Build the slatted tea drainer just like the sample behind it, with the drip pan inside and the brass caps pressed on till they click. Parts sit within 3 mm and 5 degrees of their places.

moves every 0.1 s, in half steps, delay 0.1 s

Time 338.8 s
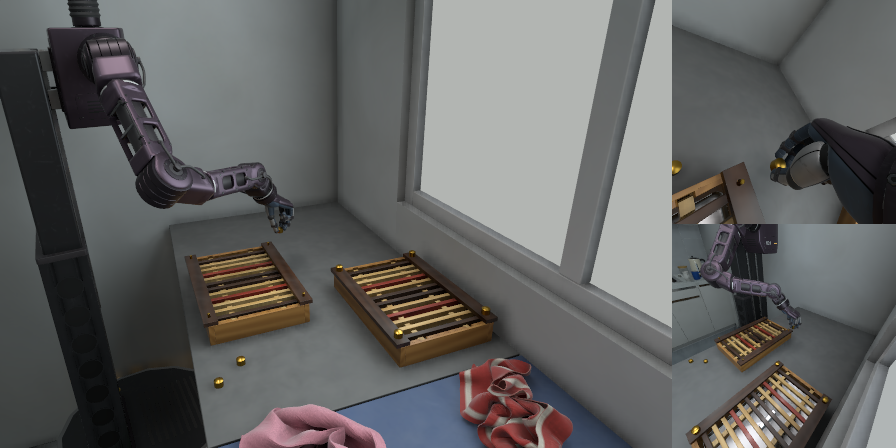C522 R456627549501600499559500581011t512531605i519555605m503553604r492534555l482533550e413569474

R464522491
R483518497
hold
hold
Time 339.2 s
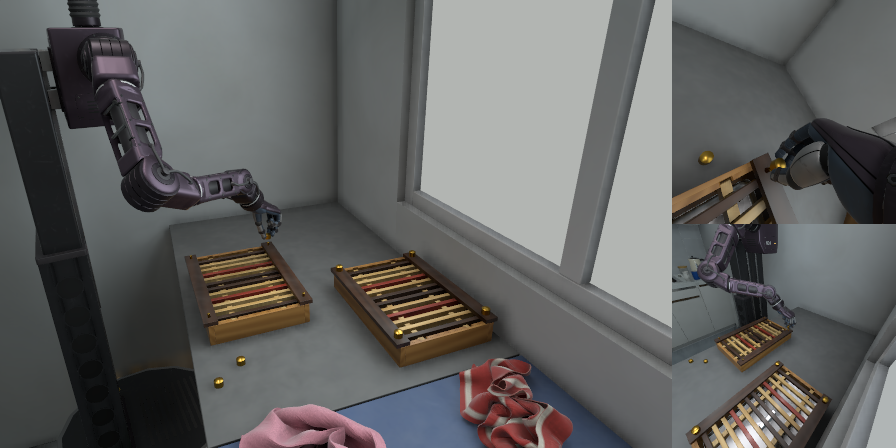C522 R450630547501600499559500581011t512531605i519555605m503553604r492534555l482533550e407570471

hold
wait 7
R497504502500502497500
R496508501499502496500
R496510501
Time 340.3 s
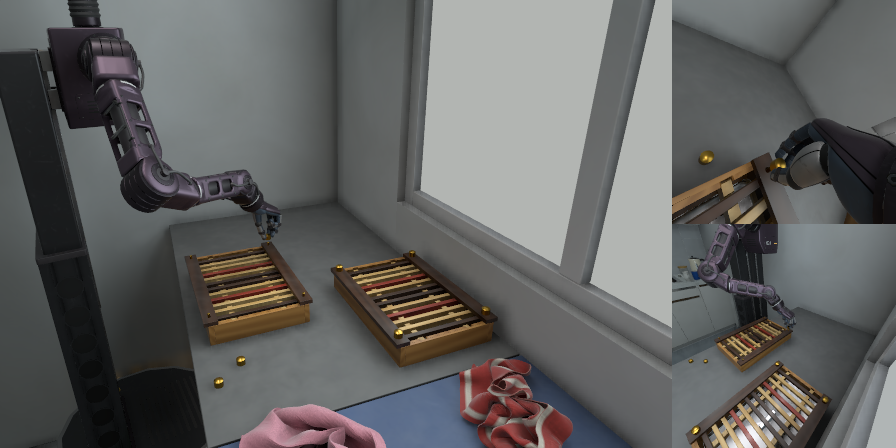C522 R450631547502600499559500580011t512531605i519555605m503553604r492534555l482533550e407570471

R500510503
R502510503
R505510504
R504508502
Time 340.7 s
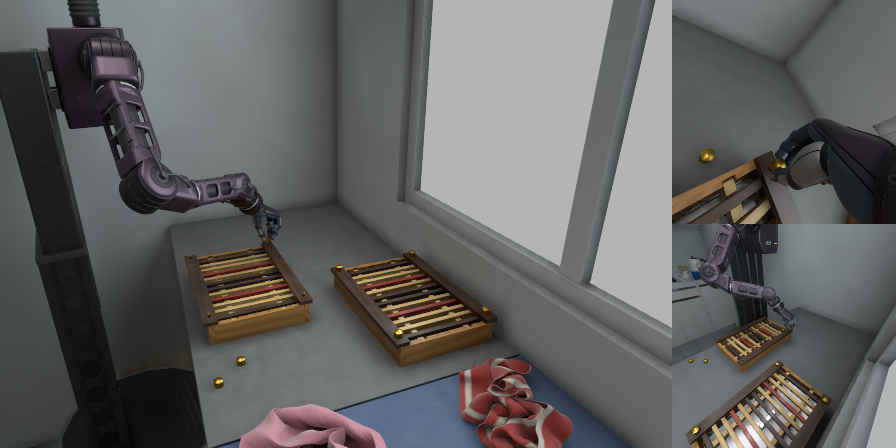C522 R450633547503600498560499580011t512531605i519555605m503553604r492534555l482533550e406571472

R500508503502500499500
R498508501
R498508501
hold
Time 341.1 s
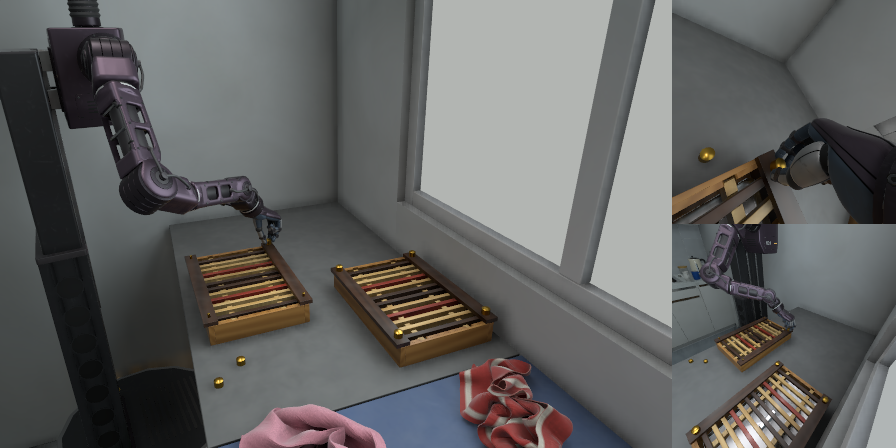C522 R450635547503600499560499580011t512531605i519555605m503553604r492534555l482533550e405572472

R498502501
hold
hold
hold
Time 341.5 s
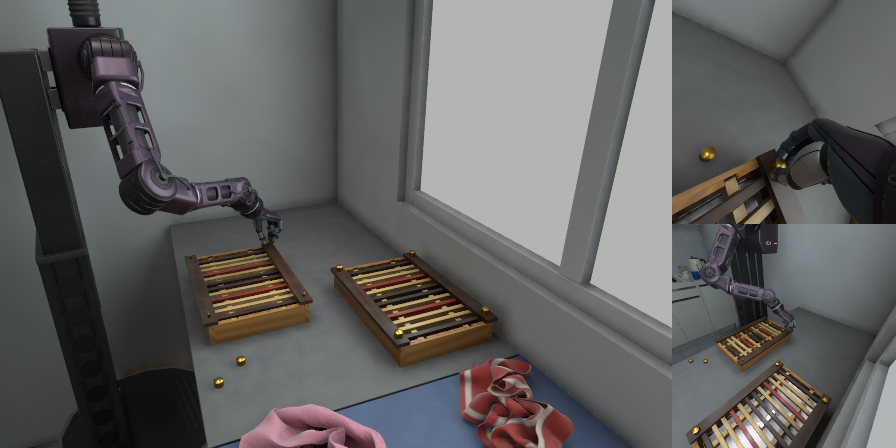C522 R450635547503600499560499580011t512531605i519555605m503553604r492534555l482533550e405572472

Rt500505498i500497499m500498499
Rt501500500i500499500m500499500
Rt500498500i500502500m500502500
Rt500496500i500505500m500504500
Rt500489499i500508500m500508500
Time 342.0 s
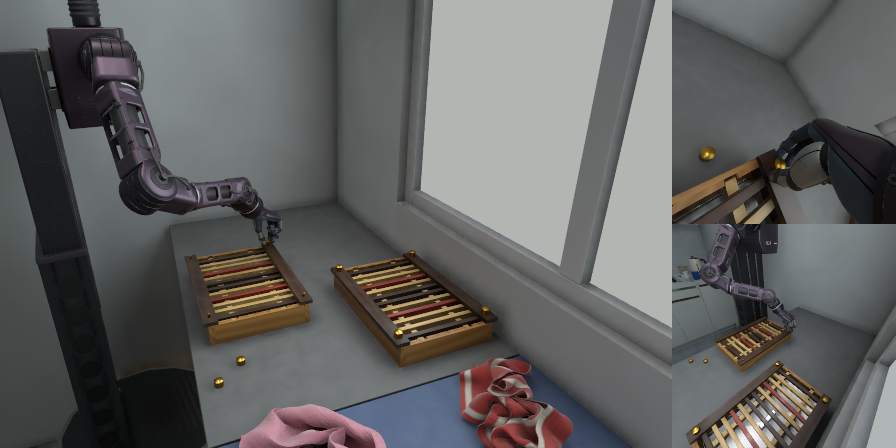C522 R450635547503600499560499580014t512529605i519556605m503555604r492534555l482533550e405572472

Rm501508501
Rt501494499i501501500m502502501
Ri501496500m502497501
R500496503m502496500
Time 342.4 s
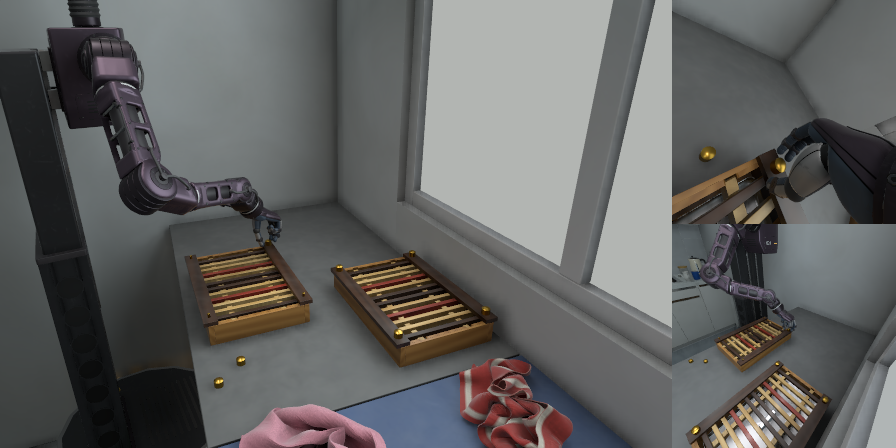C522 R450635547503600499560499580029t512520604i519562605m504561605r492534555l482533550e405572472

R500492503t500501500
R502486503500500503500
R506478508501500504500
R507478507502500506500
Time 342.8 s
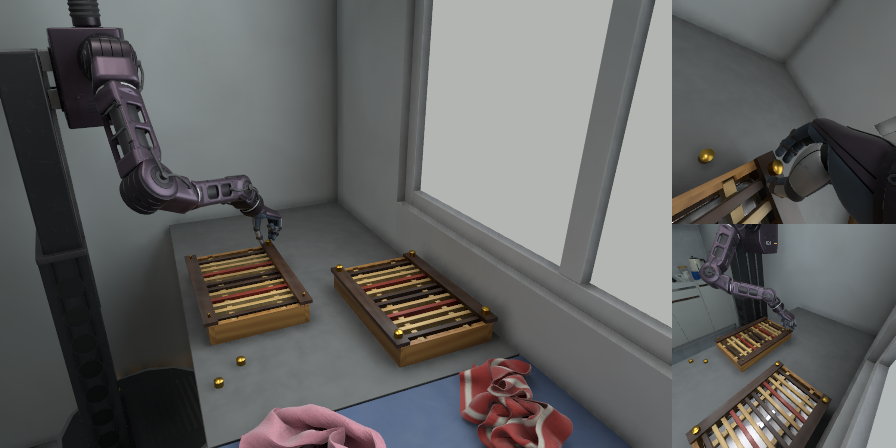C522 R450633547502600499560499580025t512521604i520558605m505558605r492534555l482533550e406572472

R505486507
hold
hold
hold
Rt500504500i500495500m500495500
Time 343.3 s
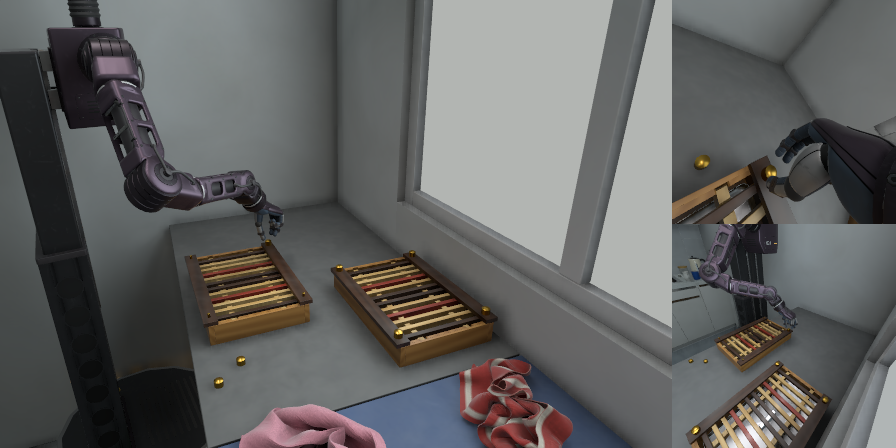C522 R451631548500600500560500580024t512521604i520558605m505558605r492534555l482533550e408570472

hold
Rt500504500i500495500m500495500
Rt500504500i500495500m500495500
Ri500495500m500495500
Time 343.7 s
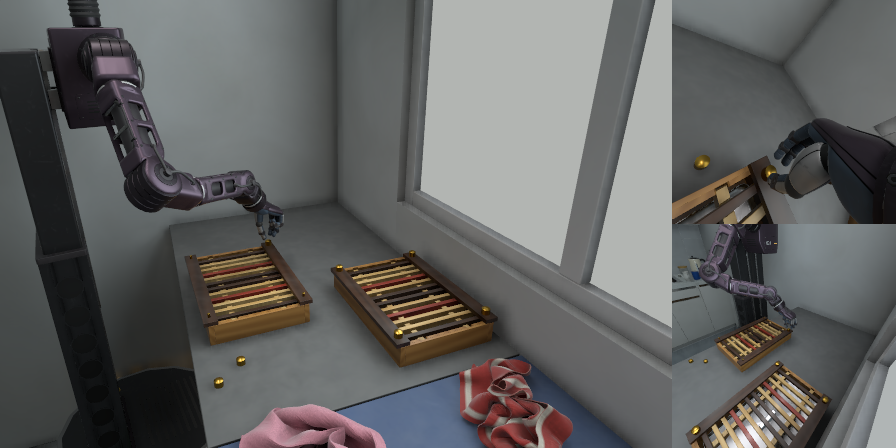C522 R451631548500600500560500580016t513525604i520553605m505553605r492534555l482533550e408570472

Rt500504500i500495500m500495500
Rt500504500i500495500m500495500
Rt500504500i500495500m500495500
Rt500504500i500494500m500495500
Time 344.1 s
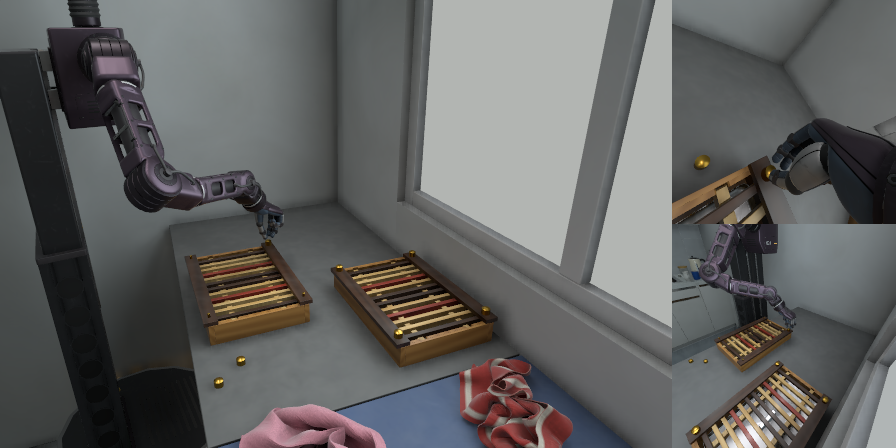C522 R451631548500600500560500580005t513529604i520547606m505547605r492534555l482533550e408570472

Rt500504500m500495500
Rt500504500m500497500
Rt500504500
R498502501
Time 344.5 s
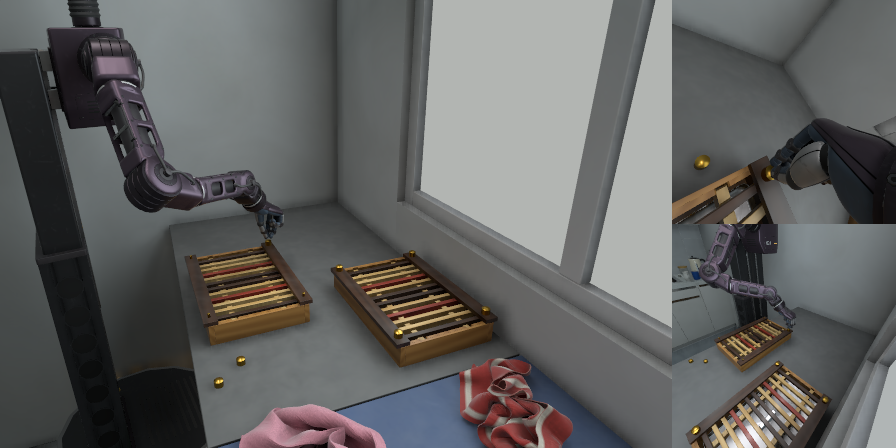C522 R451631548500600500560500580000t513533605i520542606m505542606r492534555l482533550e408570472

R498504501t500505498i499497498m500497498r500500499l501500499
R498506501t501510496i498494498m499495497r500500498l501500498
R498506501r500500497
R500508500t500503499i500498499m500498499l500500498
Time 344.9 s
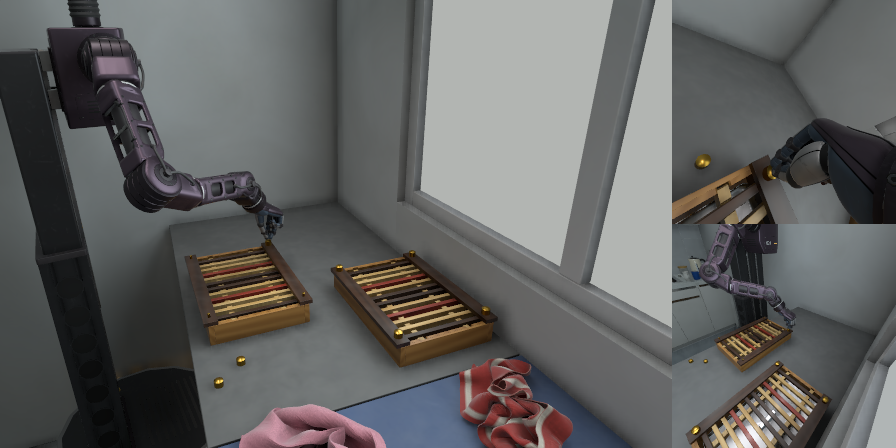C522 R451632548500600500560500580000t513535604i520542605m505541605r492534554l482533549e408571472

R500512500r500500498l500500498
R498516501i500496498m500497499r500500498l500500498
R498518501t501507498i499496499m499496499r500501498
hold
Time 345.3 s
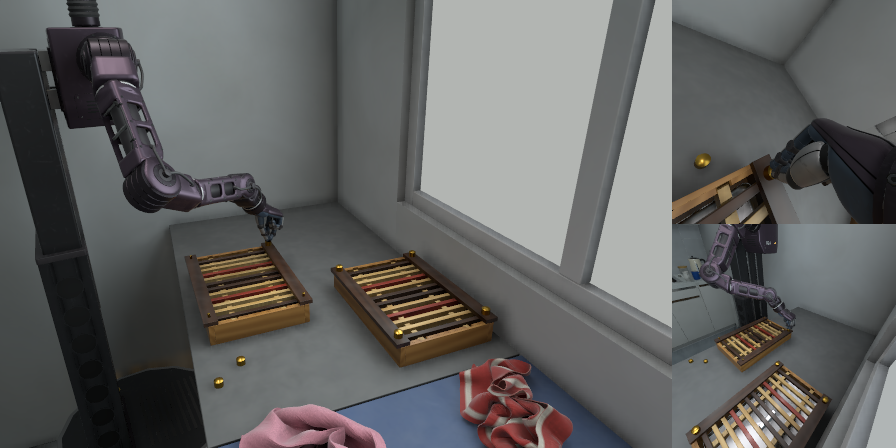C522 R451633548501600501560499580000t512533604i520538604m505540604r492534552l482533547e407571472

hold
hold
R500522500
R500530500
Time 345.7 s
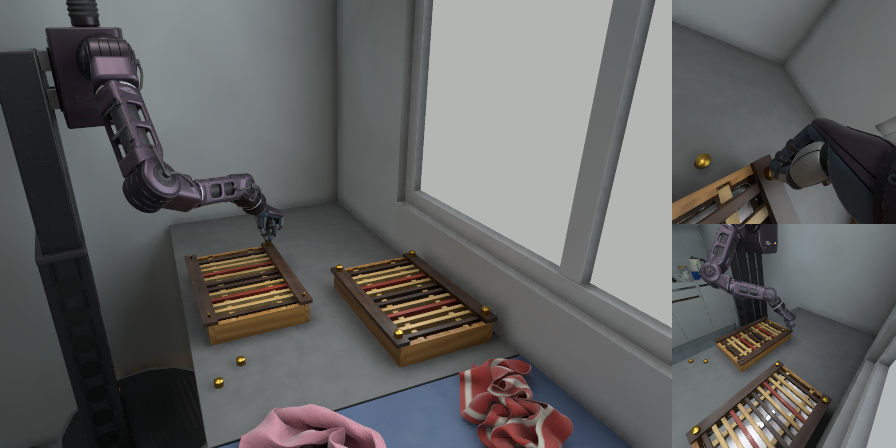C522 R451633548501600501560499580000t512533605i520539604m504539604r492534551l482533546e407571473

hold
R500530500
hold
hold
R500512500t502507498i500499500m500500501r500500501
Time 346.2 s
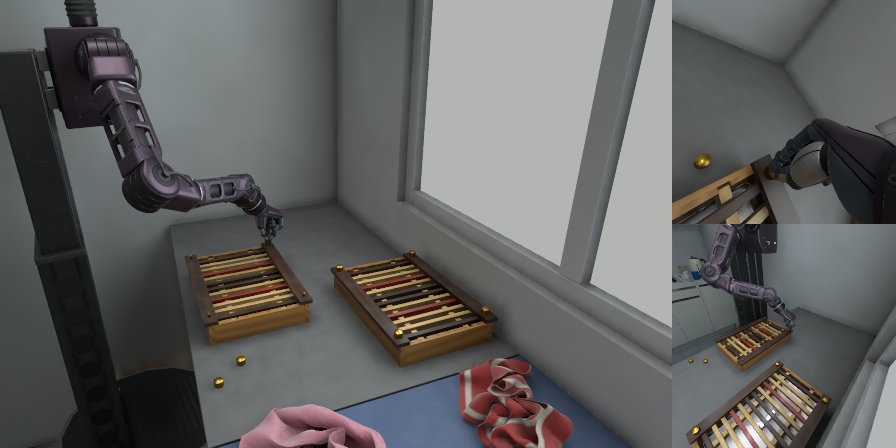C522 R451633548501600501560499580000t512532605i520539604m504538603r492534551l482533546e408571473

R500498500t501500499i502507501m501508502r500500502l500500501
R500492500498500501500t501491500i501515502m501517503l500499503
R497490500t500488500i501516501m501516501
Ri500514500m500515501r500500502l500500503
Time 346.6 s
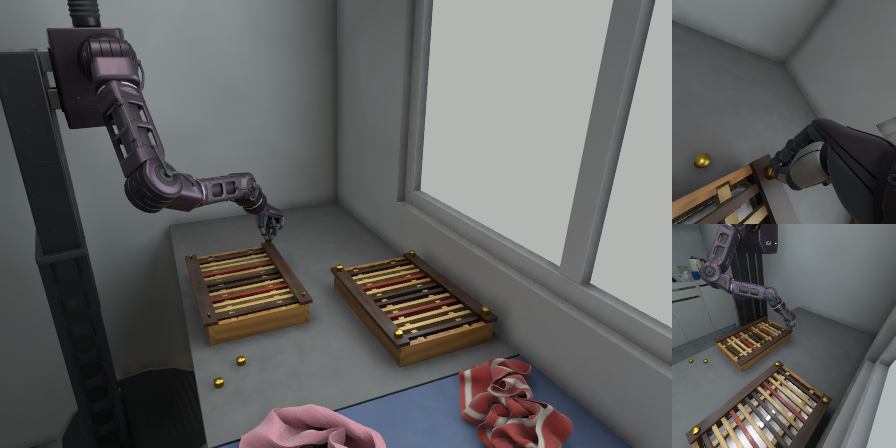C522 R452632548500600500560500580000t513532604i521543606m505544605r492534552l482533547e408571472

R494498499t500494500i499509499m500507499
R497506500
R500510500m500501500r500500502
R498514501
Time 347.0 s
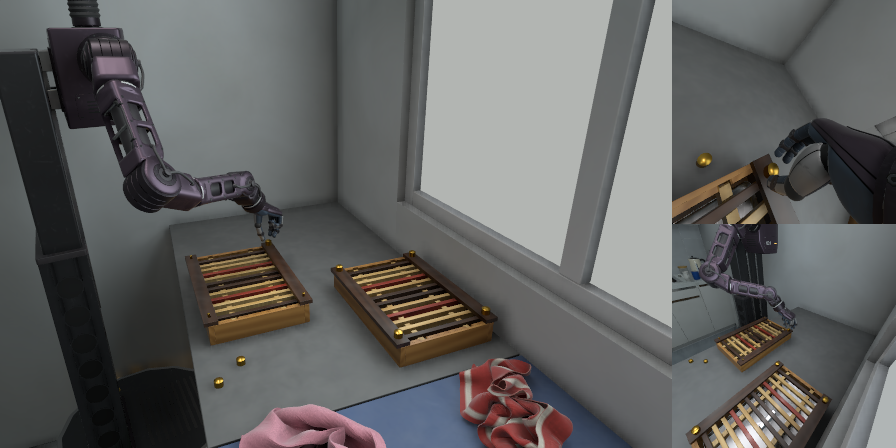C522 R451632548500600500560500580023t512521604i520557605m505558605r492534554l482533550e408571472

R498516501
R498514501
hold
R501504502
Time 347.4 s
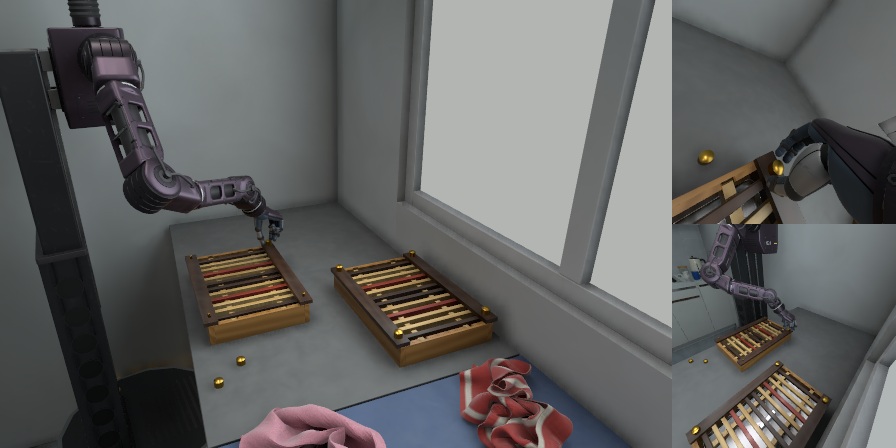C522 R451635548500600500560500580024t513521604i520558605m505558605r492534556l482533550e407571473

hold
hold
hold
Rt500505500i500495500m500495500
hold
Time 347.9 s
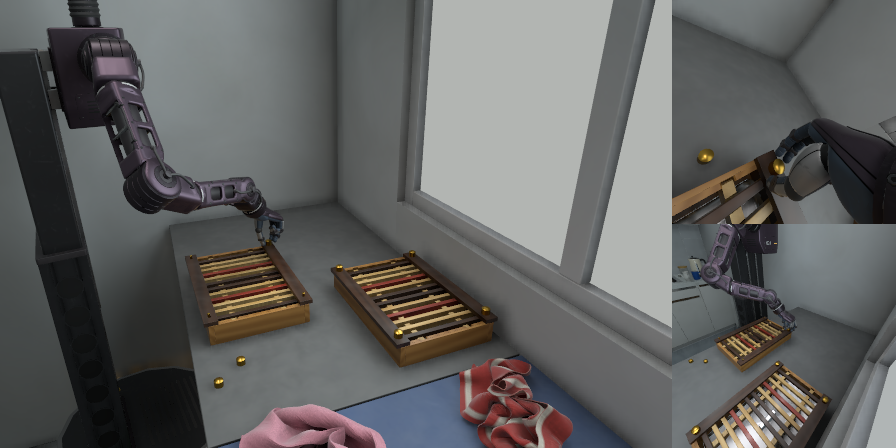C522 R451635548500600500560500580024t513521604i520558605m505558605r492534556l482533550e407572473

Rt500505500i500495500m500495500
Rt500504500i500494500m500495500
Rt500504500i500495500m500495500
Rt500499500i500498500m500494500
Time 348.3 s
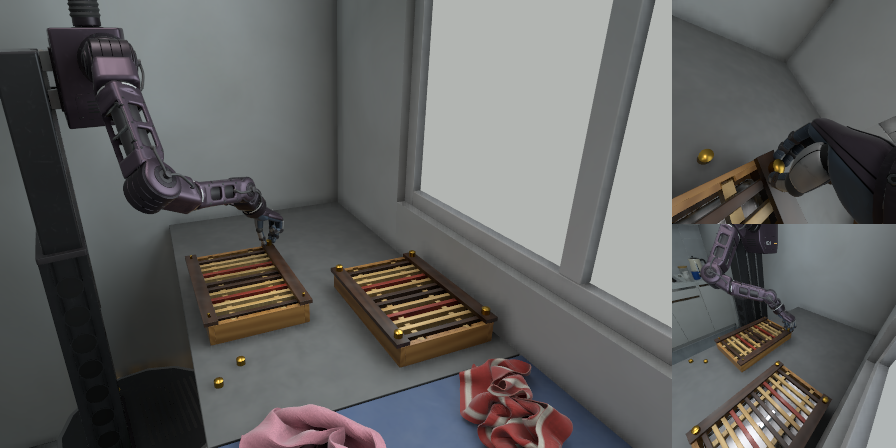C522 R451635548500600500560500580014t513526605i520552606m505552606r492534556l482533550e407572473

R498500501t500504499i500498499m500499499r500500499
Rr500500498l500500499
Rl500500498
Rr500500498
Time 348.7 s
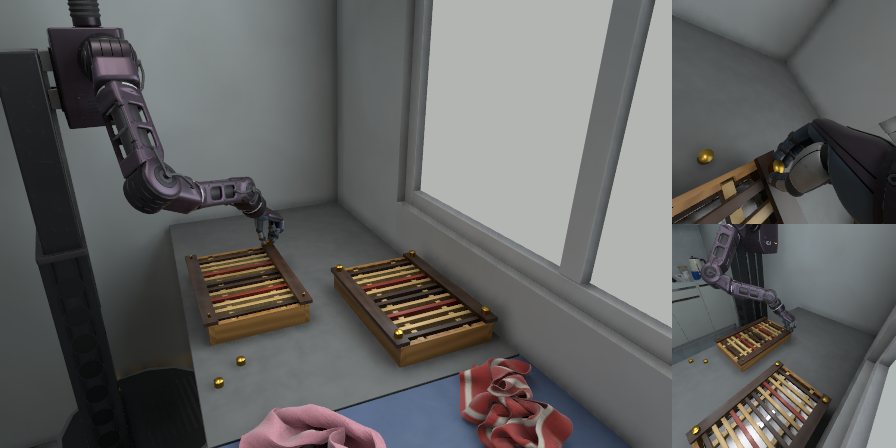C522 R451635548500600500560500580013t512526605i520551605m505551605r492534554l482533550e407572473

hold
hold
R498496501
R497492502
R497488502
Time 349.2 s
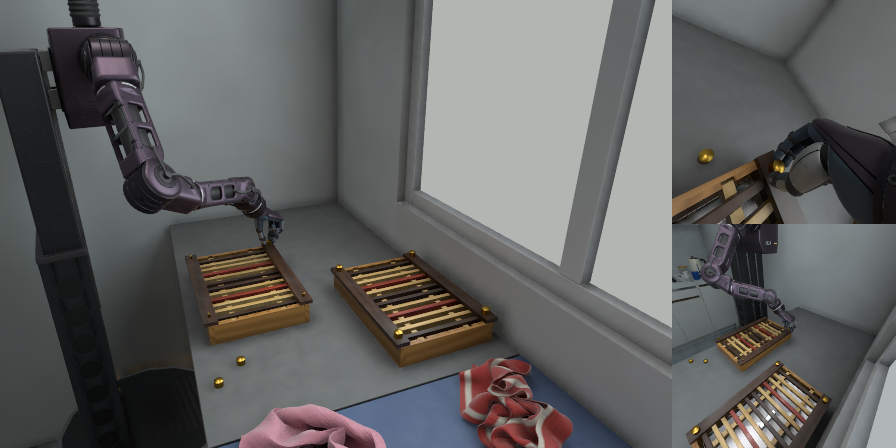C522 R451635548500600500560500580013t512526605i521551605m505552605r492534553l482533548e407572473

R498488501
R498490501
hold
R500498503t502503499m500498499l501500499
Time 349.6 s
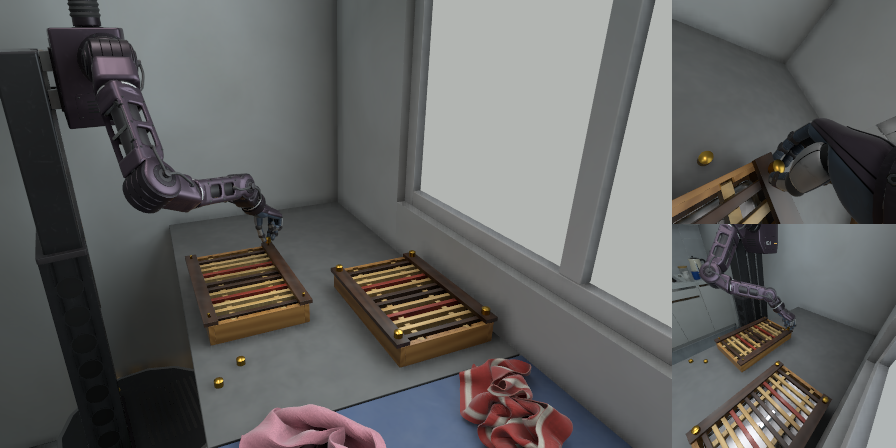C522 R451633548500600500560500580013t512526605i521551605m505552605r492534553l482533548e407571472

hold
hold
hold
hold
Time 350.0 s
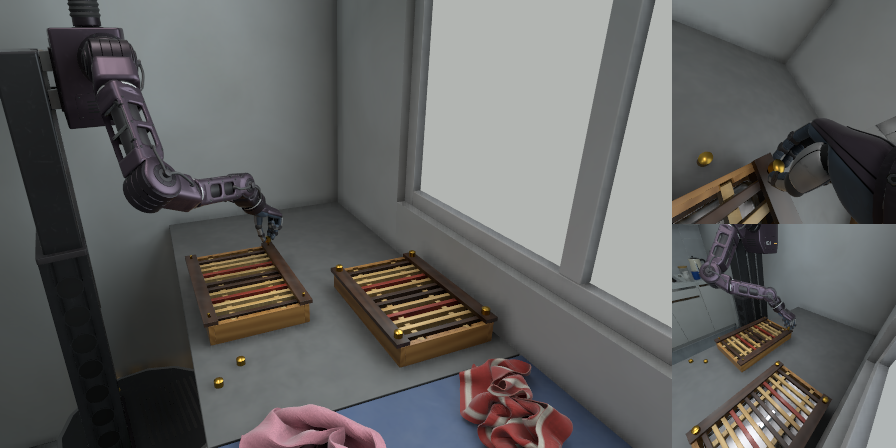C522 R451633548500600500560500580013t513526604i521551605m505551605r492534553l483533547e407571472

hold
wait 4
Rt499505499i499497499
R498498501t500510497i499495498m500496499r499500498l500500499
R498494501t500513496i498493498m500495498l500500498
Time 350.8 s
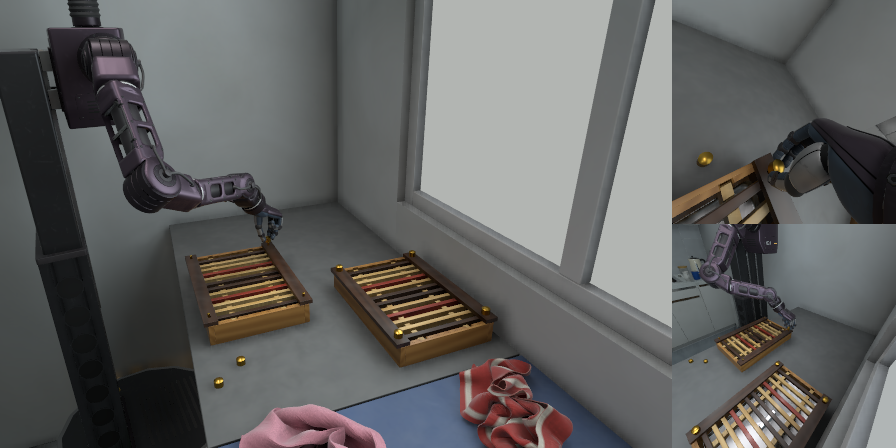C522 R451633548500600500560500580013t513526604i520551605m505551605r492534553l483533547e407571472

R500490500503500500500r500500498
R500488500r500500498l500500498
R498488501r500500498
R498490501r500500498l500501498
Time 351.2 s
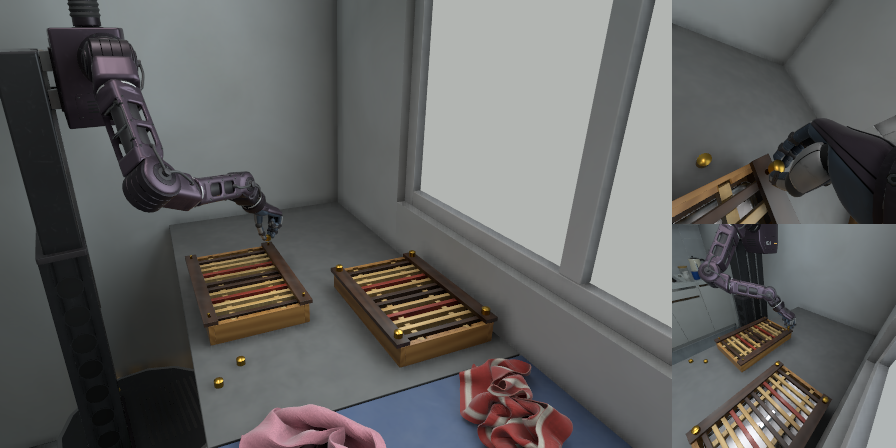C522 R451631548500600501560499580011t512527604i520551605m505551605r492534551l482533545e408570471

hold
hold
R500500503r500501499l500501499
hold
Rl501499501
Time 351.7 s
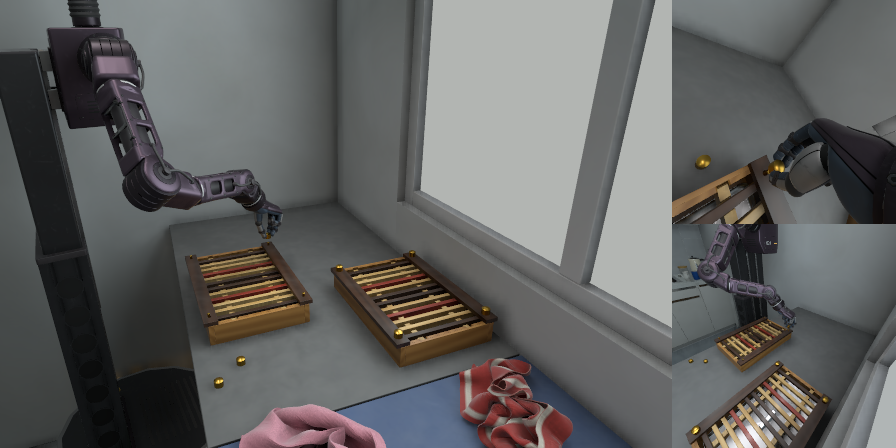C522 R451630548500600501560499580011t512527604i520551605m505551605r492534548l482535543e408570471

R498500501l501499501
hold
Rl501499501
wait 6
R498490501498504501500
R498480501498510501500
R500478503499518498500
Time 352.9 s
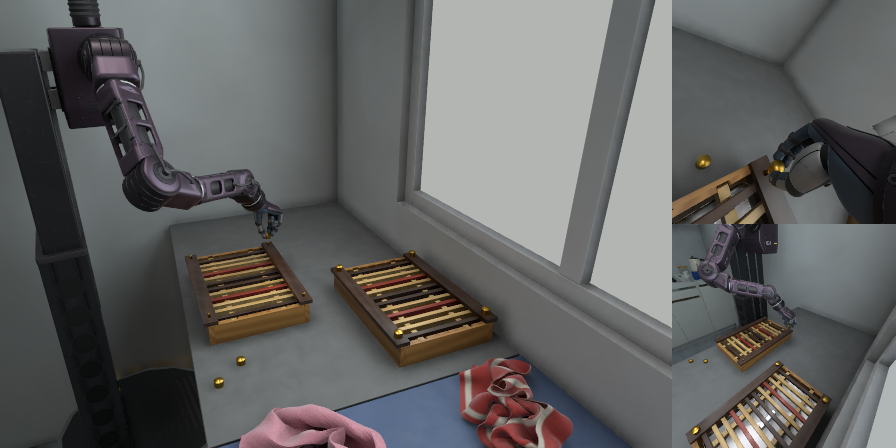C522 R451629548500600501560500580011t512527604i520551605m505551605r492535548l483533545e408570471

R500484503499526498500
R498492504499532498500
R498498501498534501500
R500502503497532500500
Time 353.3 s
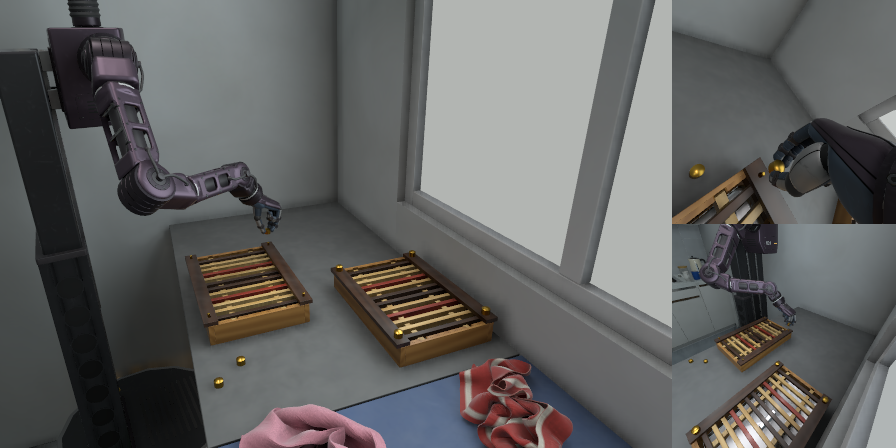C522 R451626548500600500572500569011t512527604i520551605m505551605r492535548l483533545e403573472

R500510503497530500500
R500518503499522498500
R498522501500514500500
R498514501
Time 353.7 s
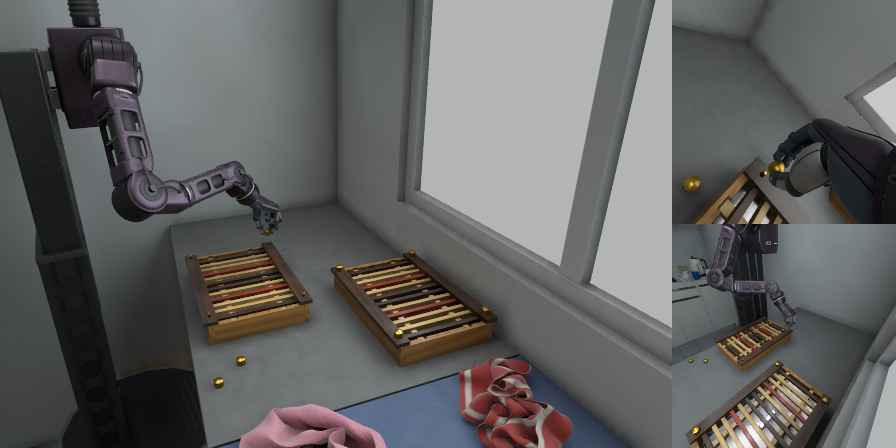C522 R451628548500600499585501553011t512527604i520551605m505551605r492535548l483533545e397579477

hold
hold
hold
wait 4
R497506502500500493500
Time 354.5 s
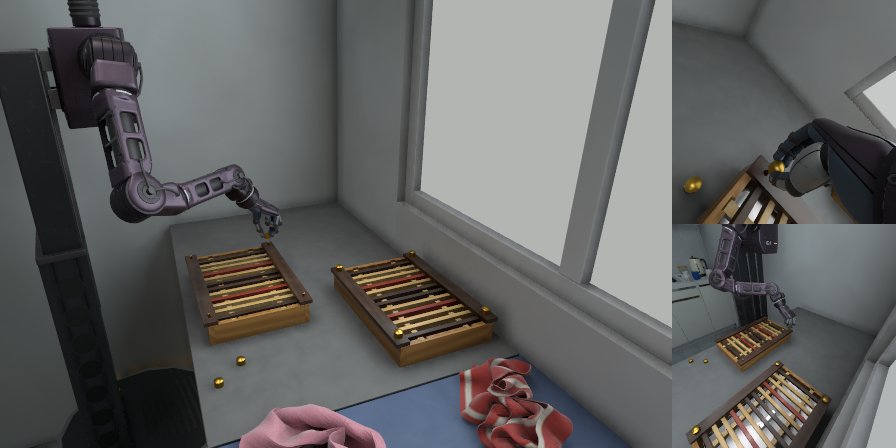C522 R451630548500600499586501551011t512527604i520551605m505551605r492535548l483533545e396580478

R493512500501500487500
R493512500
R498510501
R504510502
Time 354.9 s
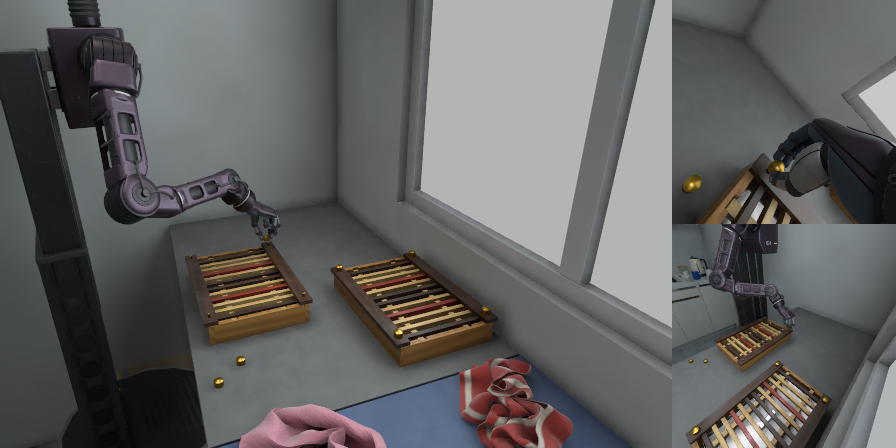C522 R450632548505600500586496551011t512527604i520551605m505551605r492535548l483533545e393580478

R507512503
R504508502
R500506500
R498506501
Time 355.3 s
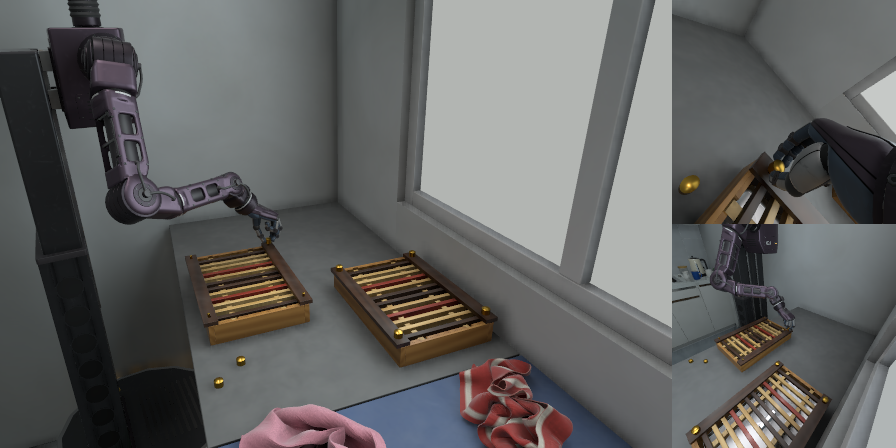C522 R451634548505600500586496551011t512527604i520551605m505551605r492535548l483533545e393581479

R498506501
R498504501
R498504501
hold
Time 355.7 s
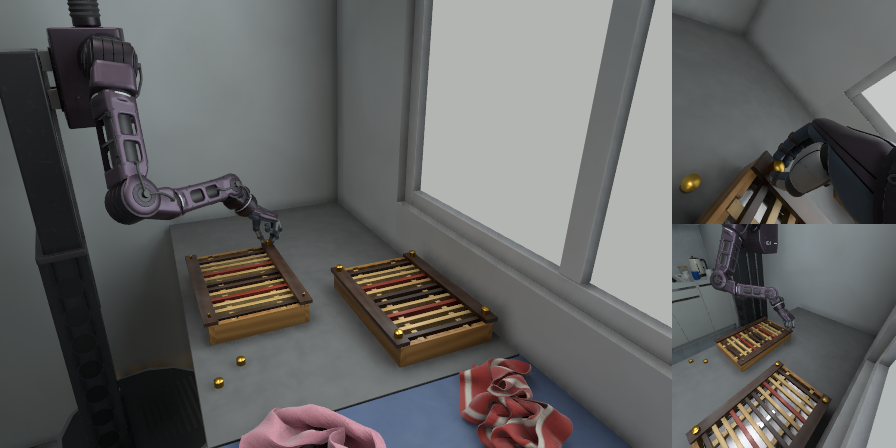C522 R451635548505600500586496551011t512527604i520551605m505551605r492535548l483533545e393581479

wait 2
Rt501509498i499495499m500496499l500499501
Rt500503499i500498499m500499499
R500498503t500499500i500501500m500501500l500501500
Rt500497500i500503500m500503500l500501500
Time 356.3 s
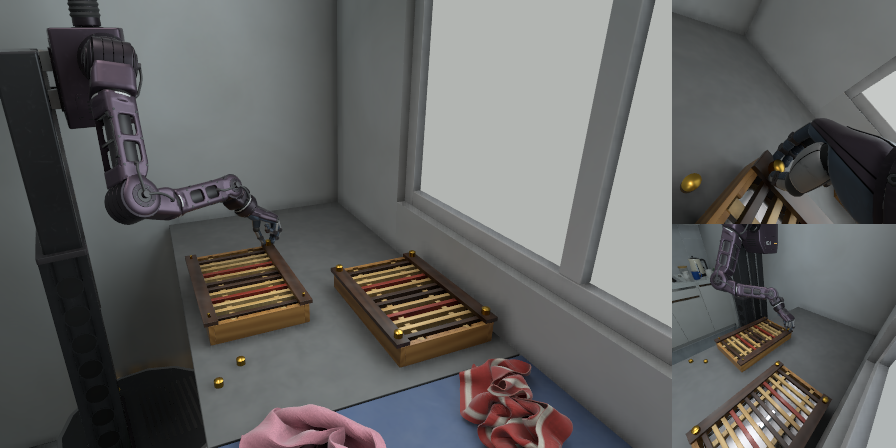C522 R451635548505600500586496551012t512527604i520551606m505552605r492535548l482532545e393581479

Rt500495500i500505500m500505500
Rt500494500i500507500m500506500r500500502l500500501
Rt500496500i500505500r500499505l500500503
Ri500502500m500502500l500499503
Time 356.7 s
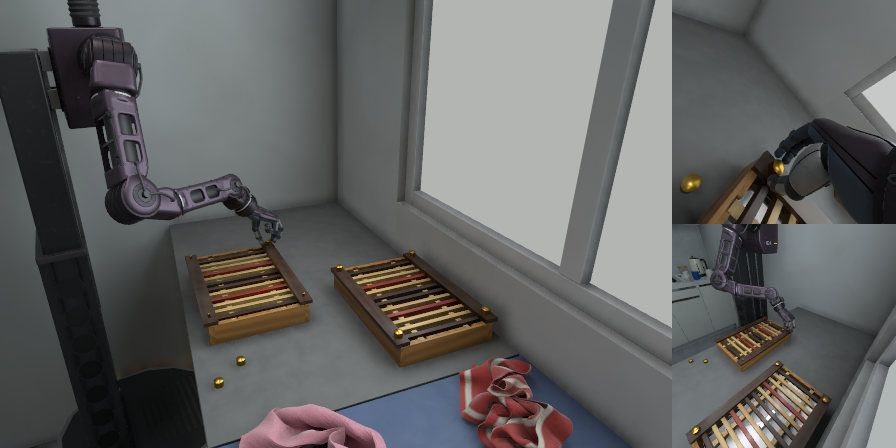C522 R451635548505600500586496551023t512521604i520557606m505557605r492535549l482533545e393581479

hold
R498496501r500500502l500500501
R498490501r500500502l500500501
R504482502501500504500
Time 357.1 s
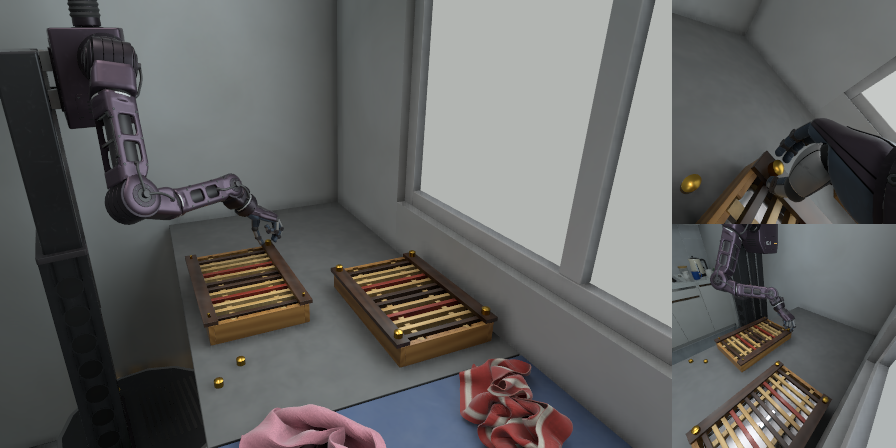C522 R451634548505600500586496551025t512520604i520558606m505558605r492534553l482532548e393581479

R508478504500500510500r500500502l501500501
R508482504
R502492503499500506500l500500501
hold
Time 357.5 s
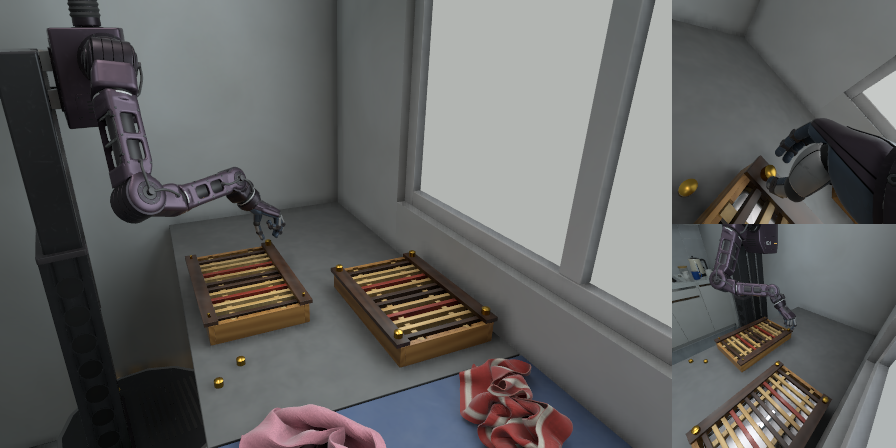C522 R452631548501600500586500551025t512520604i520558606m505558605r492534555l483532549e396580479

hold
hold
Rt500505500i500494500m500495500
hold
Ri500494500m500495500
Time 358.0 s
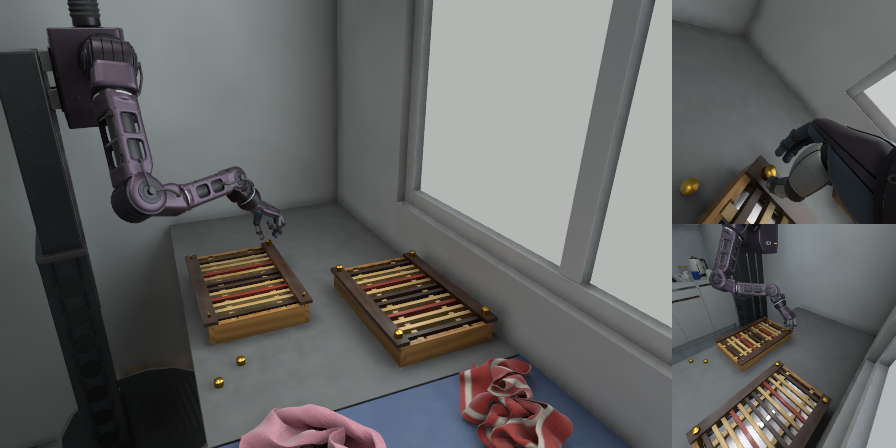C522 R452631548500600500586500551024t512521604i520557606m505557605r492534556l482532550e397580479

Rt500504500i500493499m500495500
Rt500503500i500494499m500495500
Rt500504500i500494500m500495500
Rt500504500i500496500m500495500
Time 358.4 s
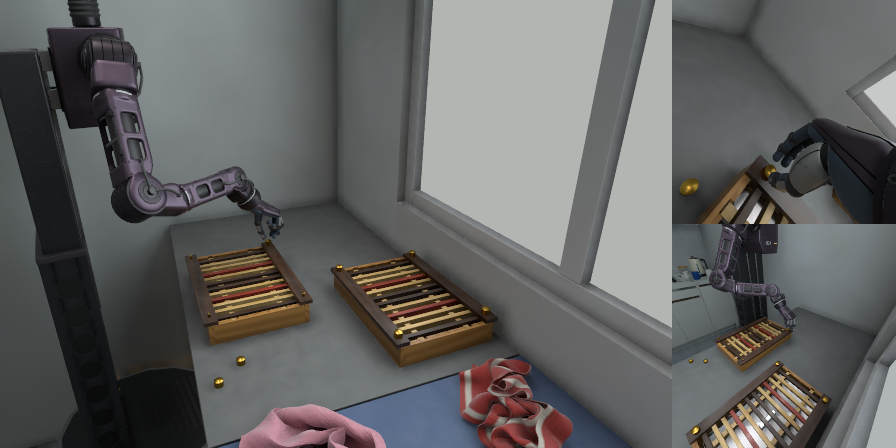C522 R452631548500600500586500551010t512526604i520549605m506551605r492534556l482532550e397580479

Rt500504500i500496500m500495500
Rt500504500i500495500m500495500
Rt500504500m500495500
Rt500504500
